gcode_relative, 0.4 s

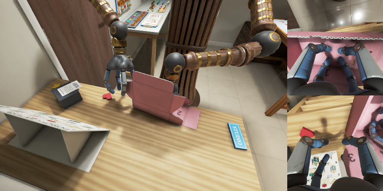R 699 -312 908, 44 9 -89, 71 57 41, 67, tips 0 -43 179, 44 0 179, 0 44 179, -43 0 179. L 669 -97 818, -2 -11 -99, -57 82 -8, 36, tips 0 25 174, 31 0 178, 0 -31 178, -25 1 174. Base. Camera 1153 -66 1396, -66 -18 -73, -26 96 0

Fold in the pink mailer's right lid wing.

T1 G91 G1 X-43.1 Y20.3 Z0.0 A0.0 B0.0 C0.0 S67.4
T2 G91 G1 X-0.3 Y0.0 Z0.3 A0.0 B0.0 C0.0 S44.2
T2 M100 (ring) -0.9 -0.6 0.6
